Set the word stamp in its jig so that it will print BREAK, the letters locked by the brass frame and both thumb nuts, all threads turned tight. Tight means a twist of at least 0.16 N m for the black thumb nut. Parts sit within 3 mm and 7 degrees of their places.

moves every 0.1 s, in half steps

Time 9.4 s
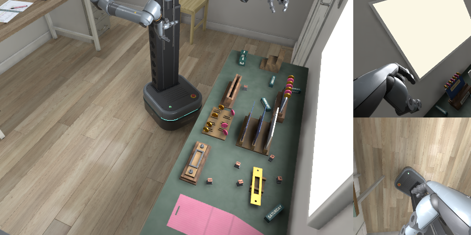C548 R491694597571540558455589494096t517487622i529606623m506607625r482607621e392657617 L626647571524589461431544558025t517482623i526425625m506457575r487460567e607670675

R496500499 B500500436
R496500499500502500500 B500500434
L500498500 B500500438
B500500446
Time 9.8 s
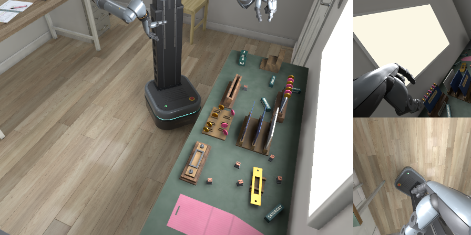C548 R475694599581540543455589503096t517487622i529606623m506607625r482607621e382657638 L602647547516589458444544570025t517482623i526425625m506457575r487460567e605670652

B500500459
R502500500 L502502502 B500500476
B500500492
R504500501500498500500 L507500503
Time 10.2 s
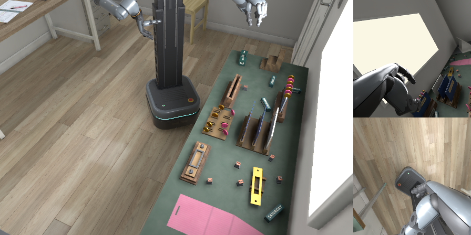C548 R468694601585540535455589507096t517487622i529606623m506607625r482607621e380657648 L591647538513589456450544575025t517482623i526425625m506457575r487460567e602670643

hold
hold
L498500500
hold
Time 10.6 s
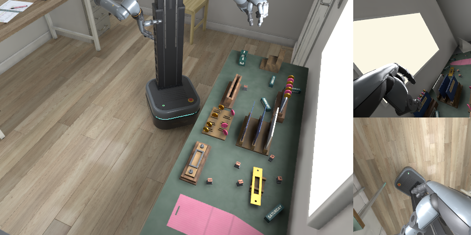C548 R469694601584540536455589507096t517487622i529606623m506607625r482607621e380657647 L592647539513589456450544575025t517482623i526425625m506457575r487460567e603670644

hold
hold
L502516500502502502500
L504534499506506501500
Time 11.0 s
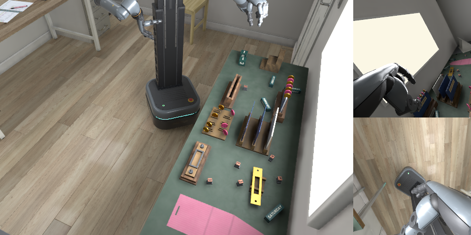C548 R469694601584540536455589507096t517487622i529606623m506607625r482607621e380657647 L592648539512589457450543575025t517482623i526425625m506457575r487460567e602671644

L507566496505510497500
L511594495502514491500
L514616497499518488500
L514628497497518486500e498526572
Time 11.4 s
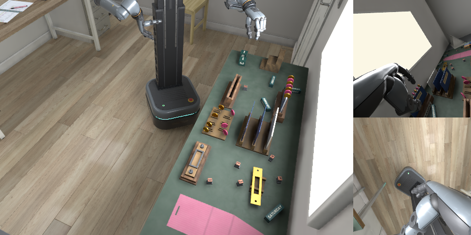C548 R469694601584540536455589507096t517487622i529606623m506607625r482607621e380657647 L594668538513590458461543581025t517482623i526425625m506457575r487460567e602676655

L513632495497518488500
L511630495502520489500
L509626496506520492500
L511618493512518499500
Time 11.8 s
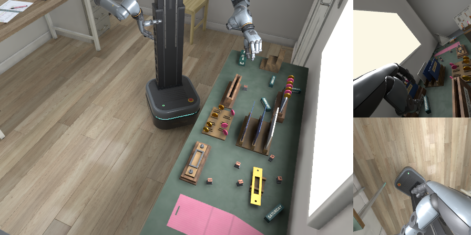C548 R469694601584540536455589507096t517487622i529606623m506607625r482607621e380657647 L596696537514590458477544587025t517482623i526425625m506457575r487460567e600680665

L508594492527516510500e526472480
L508570490540514522500
L508558488547514528500
L506556488547514528500
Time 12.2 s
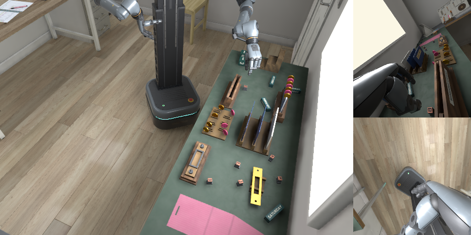C548 R469694601584540536455589507096t517487622i529606623m506607625r482607621e380657647 L598715536497599483483516597025t517482623i526425625m506457575r487460567e607671656

L505554493536512523500
L501556496522510515500
L500546500512506508500
L500530500
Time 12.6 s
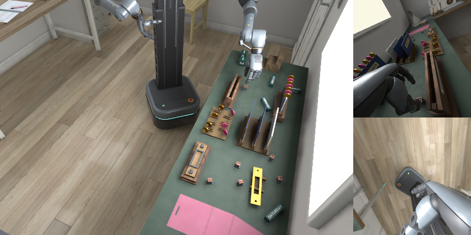C548 R469694601584540536455589507096t517487622i529606623m506607625r482607621e380657647 L599727535485599504490495599025t517482623i526425625m506457575r487460567e606668647

L498516500
hold
hold
hold
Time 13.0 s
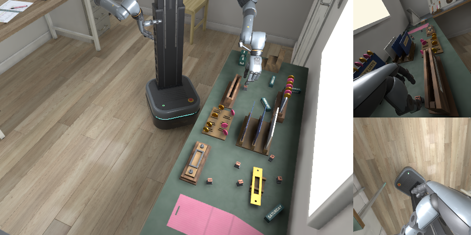C548 R469694601584540536455589507096t517487622i529606623m506607625r482607621e380657647 L599729535485599504490494599025t517482623i526425625m506457575r487460567e605668646

L505510503t500495500i500504500
L508520506
L506524507t500499500i500502500
L506522507500502500500t500491499i499509498m500500499r500500499
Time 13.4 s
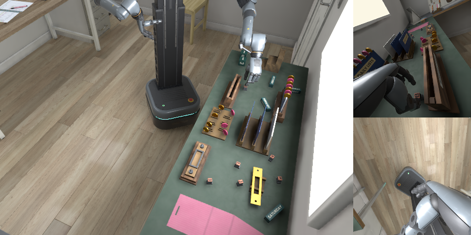C548 R469694601584540536455589507096t517487622i529606623m506607625r482607621e380657647 L600733536485599504490494599019t517479623i526429625m506457575r487460567e605669647

L503514505t500499500i500502500m500499500r500501500
L500504502t500494499i499506499m500500499r500500499
Lt499502501i500497501m500500501r500500501
Lt500502501
L500500500
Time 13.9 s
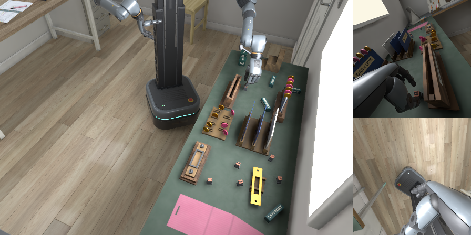C548 R469694601584540536455589507096t517487622i529606623m506607625r482607621e380657647 L601734537485599504491494599015t517476624i525432625m506456575r487460567e605670647

L500508500
L502516498m500500499
L502518498
L500516500
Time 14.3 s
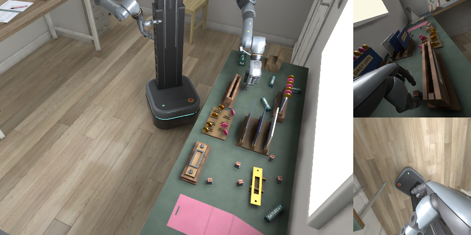C548 R469694601584540536455589507096t517487622i529606623m506607625r482607621e380657647 L601737537485599504491494599017t517477624i526431625m506456575r487460567e604670646

L500510502500498500500
L500504502
hold
hold
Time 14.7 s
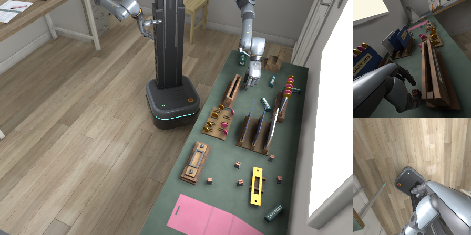C548 R469694601584540536455589507096t517487622i529606623m506607625r482607621e380657647 L601738537485599504490494599017t517477624i526431625m506456575r487460567e603671646

L500504498500502500500
L502508498
L502510498502502500500
L500510500
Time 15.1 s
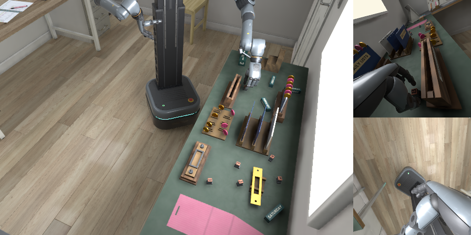C548 R469694601584540536455589507096t517487622i529606623m506607625r482607621e380657647 L601740536485599505491493599017t517477624i526431625m506456575r487460567e603671645

hold
L500502500
hold
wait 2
Lt500494500i500505500
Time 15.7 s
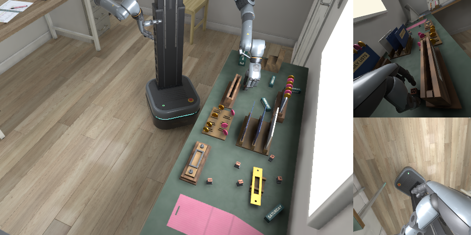C548 R469694601584540536455589507096t517487622i529606623m506607625r482607621e380657647 L601741536485599505491494599017t517477624i526431625m506456575r487460567e602671645

hold
Lt500494500i500505500
Lt500495500i500505500
Lt500495500i500505500
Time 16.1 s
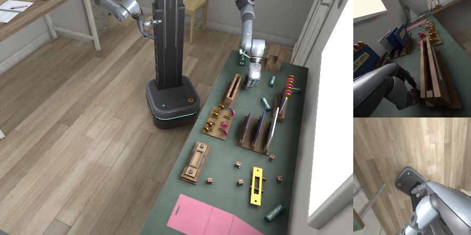C548 R469694601584540536455589507096t517487622i529606623m506607625r482607621e380657647 L601741536485599505491494599006t517470624i525437625m506456575r487460567e602671645

Lt500495500i500505500
Lt500495500i500505500
Lt500497499i500503499r500500499
Lt501491497i499509497m500500498r500500497
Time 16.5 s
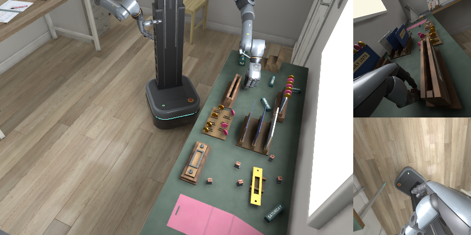C548 R469694601584540536455589507096t517487622i529606623m506607625r482607621e380657647 L601741536485599505491494599003t517467624i525440625m506456575r487460567e602671645

Lt502485495i499514494m500500497
Lt502484495i499515494m500500497r500500497
Lt503484495i499516494m500500497r500500497
Lm500500497r500500497
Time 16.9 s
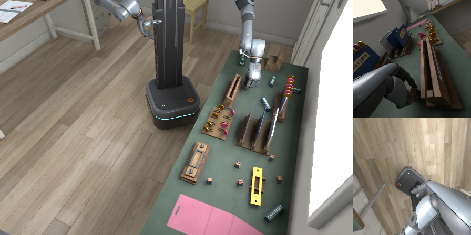C548 R469694601584540536455589507096t517487622i529606623m506607625r482607621e380657647 L601741536485599505491494599001t515466623i525441625m506456571r487460563e602671645

Lm500500497r500500497
Lm500500497r500500497
L500494500
L500486500m500500497r500499497
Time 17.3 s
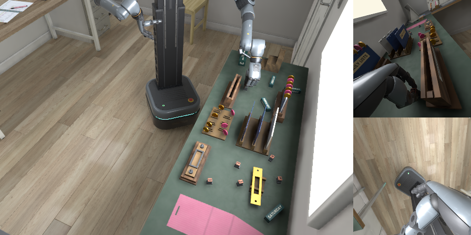C548 R469694601584540536455589507096t517487622i529606623m506607625r482607621e380657647 L601740536485599505491494599001t515466623i525441625m506456567r487460559e602671645

L500478500
L500472500
L498464500t505484495m500499498r500499499
L496452499
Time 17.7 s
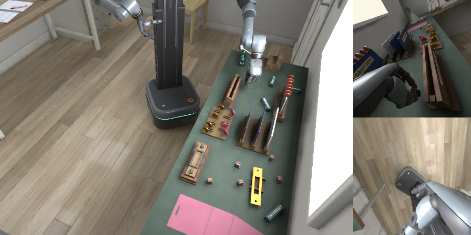C548 R469694601584540536455589507096t517487622i529606623m506607625r482607621e380657647 L601733536485599505491494599001t516466624i525441625m506456565r487458557e604670646

L495452495
L490466494
L493482495
L497494497
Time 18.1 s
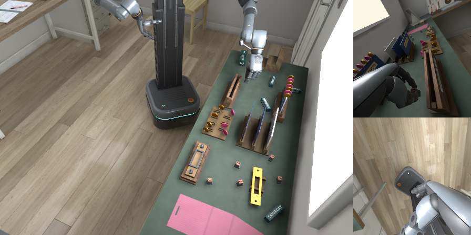C548 R469694601584540536455589507096t517487622i529606623m506607625r482607621e380657647 L599726535485599505491494599001t516466624i525441625m506455564r487458557e606668646

hold
hold
hold
L500486500
L502474500
